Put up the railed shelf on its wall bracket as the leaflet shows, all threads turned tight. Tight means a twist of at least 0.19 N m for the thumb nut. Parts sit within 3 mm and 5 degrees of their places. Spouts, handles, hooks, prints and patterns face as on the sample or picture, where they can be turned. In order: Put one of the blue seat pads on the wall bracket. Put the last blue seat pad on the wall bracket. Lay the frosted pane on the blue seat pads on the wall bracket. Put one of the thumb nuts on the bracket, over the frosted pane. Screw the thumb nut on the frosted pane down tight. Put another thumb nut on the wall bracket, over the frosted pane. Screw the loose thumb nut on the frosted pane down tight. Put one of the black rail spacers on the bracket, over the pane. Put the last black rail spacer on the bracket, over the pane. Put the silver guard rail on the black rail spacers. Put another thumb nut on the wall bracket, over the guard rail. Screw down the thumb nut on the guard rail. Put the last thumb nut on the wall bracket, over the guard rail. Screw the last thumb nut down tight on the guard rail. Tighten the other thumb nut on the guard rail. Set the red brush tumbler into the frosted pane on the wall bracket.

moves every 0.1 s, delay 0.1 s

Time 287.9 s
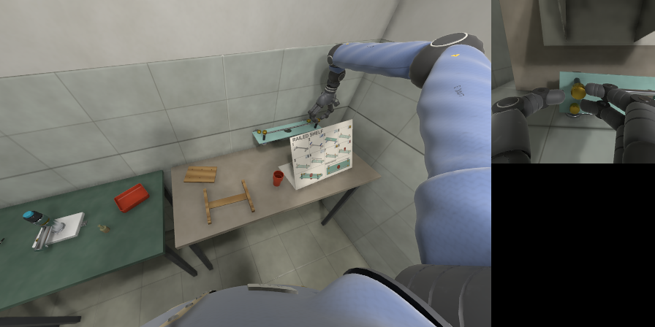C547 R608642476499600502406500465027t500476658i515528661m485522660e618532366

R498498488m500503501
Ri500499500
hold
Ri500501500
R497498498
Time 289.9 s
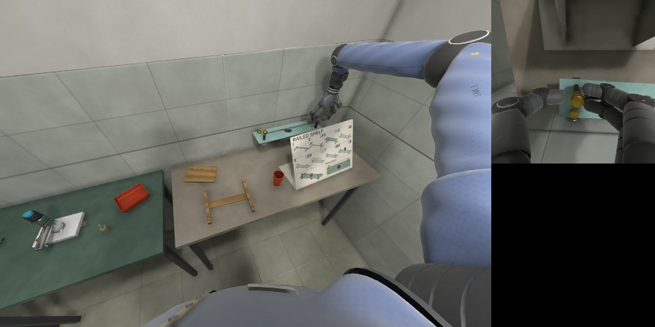C547 R610641473499600503406500465028t500475659i515523660m485528661e622531363

R487499501m500493498e488503507
R484498498e491502505
R484497496m500501500
R492497491
R497498486
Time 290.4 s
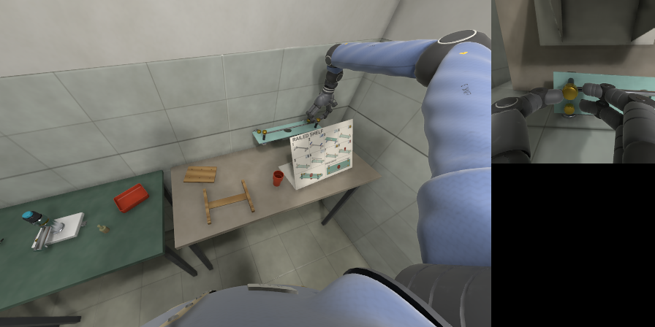C547 R604641473499600503406500465029t500471660i515524660m485522660e621530363

R499499482t500506498
R499499481t500508497m500501500
R504499486t500509497
R510499492t500510496
R514499500t500504499
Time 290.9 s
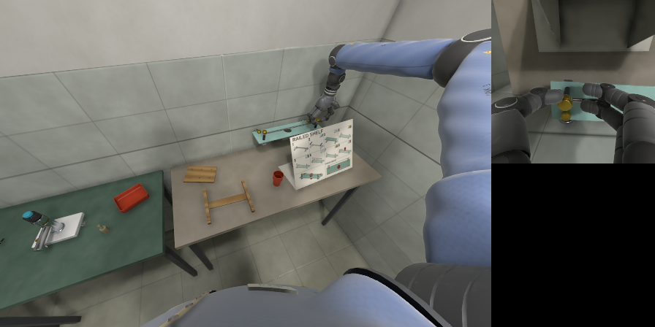C547 R606641467499600503406500465025t500476658i515524660m485523660e629529358

R514499506t500499501
R507499509t500497501
R499498510t500497501m500498500
R496499512
R496500512m500493499
